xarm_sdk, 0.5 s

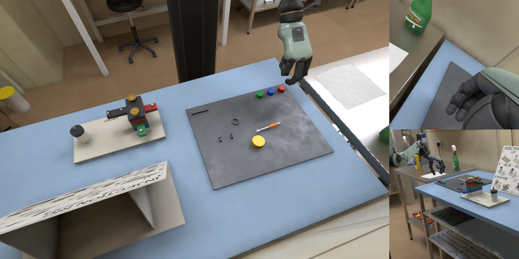R 348 436 91, 0 0 -100, 92 38 0, 35, tips 20 29 149, 31 83 150, 8 83 150, -13 48 80. Base. Camera 936 246 600, -51 -14 -85, -20 98 -4
arm.set_servo_cartesian([348.2, 435.8, 91.4, -180.0, 0.2, 112.4])
arm.set_gripper_position(258)
arm.move_thumb(19.7, 28.8, 148.6)
arm.move_index(30.7, 82.8, 149.8)
arm.move_middle(8.2, 83.0, 149.8)
arm.move_ring(-13.4, 48.3, 79.8)
base.move(0.0, 0.0, 0.0)

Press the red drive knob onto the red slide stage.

arm.set_servo_cartesian([348.6, 434.7, 66.1, -180.1, -0.1, 112.6])
arm.move_thumb(19.8, 28.7, 148.5)
arm.move_index(30.6, 82.6, 149.8)
arm.move_middle(8.2, 82.7, 149.8)
arm.move_ring(-13.4, 48.2, 79.2)
